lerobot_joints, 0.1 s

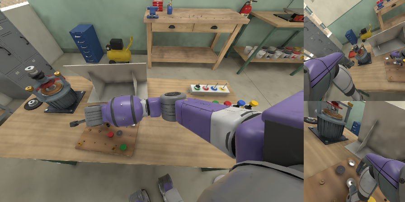R joints 74 4 -82 82 14 -77 90, 506 120 45, 1 16 -99, 99 -11 0, 26, tips 16 18 107, 16 75 108, 7 44 74, -10 40 66. L joints 81 116 -31 128 105 -68 23, 339 383 429, 0 0 -100, -100 0 0, 96, tips 15 12 123, 21 -106 124, 4 -106 125, -12 -107 122. Torso joints 450. Base. Head -24 53. Camera 146 -30 567, 55 -25 -80, -41 -91 0
{"right_j1.pos": 74.4, "right_j2.pos": 4.3, "right_j3.pos": -81.8, "right_j4.pos": 82.2, "right_j5.pos": 14.4, "right_j6.pos": -76.6, "right_j7.pos": 89.9, "right_grip.pos": 27, "right_thumb_x.pos": 16.4, "right_thumb_y.pos": 18.3, "right_thumb_z.pos": 106.5, "right_index_x.pos": 16.2, "right_index_y.pos": 74.9, "right_index_z.pos": 107.9, "right_middle_x.pos": 6.5, "right_middle_y.pos": 43.6, "right_middle_z.pos": 74.3, "right_ring_x.pos": -9.8, "right_ring_y.pos": 40.0, "right_ring_z.pos": 65.8, "left_j1.pos": 80.5, "left_j2.pos": 116.4, "left_j3.pos": -30.6, "left_j4.pos": 127.6, "left_j5.pos": 105.5, "left_j6.pos": -68.5, "left_j7.pos": 23.3, "left_grip.pos": 100, "left_thumb_x.pos": 15.1, "left_thumb_y.pos": 12.0, "left_thumb_z.pos": 123.1, "left_index_x.pos": 21.1, "left_index_y.pos": -105.7, "left_index_z.pos": 124.2, "left_middle_x.pos": 4.0, "left_middle_y.pos": -106.2, "left_middle_z.pos": 125.3, "left_ring_x.pos": -12.5, "left_ring_y.pos": -106.9, "left_ring_z.pos": 121.5, "t1.pos": 450.4, "forward.pos": 0.0, "left.pos": 0.0, "turn_left.pos": 0.0, "pan.pos": -24.1, "tilt.pos": 53.1}

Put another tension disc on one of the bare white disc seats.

{"right_j1.pos": 74.1, "right_j2.pos": 4.1, "right_j3.pos": -82.0, "right_j4.pos": 81.7, "right_j5.pos": 13.9, "right_j6.pos": -76.0, "right_j7.pos": 90.2, "right_grip.pos": 27, "right_thumb_x.pos": 16.4, "right_thumb_y.pos": 18.2, "right_thumb_z.pos": 106.5, "right_index_x.pos": 16.2, "right_index_y.pos": 75.2, "right_index_z.pos": 107.1, "right_middle_x.pos": 6.6, "right_middle_y.pos": 43.7, "right_middle_z.pos": 74.4, "right_ring_x.pos": -9.8, "right_ring_y.pos": 40.1, "right_ring_z.pos": 65.2, "left_j1.pos": 80.6, "left_j2.pos": 116.5, "left_j3.pos": -30.6, "left_j4.pos": 127.6, "left_j5.pos": 105.5, "left_j6.pos": -68.5, "left_j7.pos": 23.2, "left_grip.pos": 100, "left_thumb_x.pos": 15.1, "left_thumb_y.pos": 12.0, "left_thumb_z.pos": 123.1, "left_index_x.pos": 21.1, "left_index_y.pos": -105.7, "left_index_z.pos": 124.2, "left_middle_x.pos": 4.0, "left_middle_y.pos": -106.2, "left_middle_z.pos": 125.3, "left_ring_x.pos": -12.5, "left_ring_y.pos": -106.9, "left_ring_z.pos": 121.5, "t1.pos": 450.3, "forward.pos": 0.0, "left.pos": 0.2, "turn_left.pos": 0.0, "pan.pos": -24.2, "tilt.pos": 53.1}
